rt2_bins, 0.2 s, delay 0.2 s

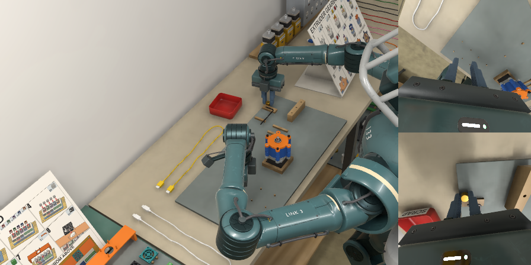R 623 -210 30, 0 0 -100, -97 -25 1, 17. L 376 266 144, 0 0 -100, 57 -82 0, 29. Base. Camera -209 940 1193, 54 -50 -68, -74 -66 -10

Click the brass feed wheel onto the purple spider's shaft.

0 126 130 142 128 128 128 255 128 128 128 128 128 128 188 128 128 128
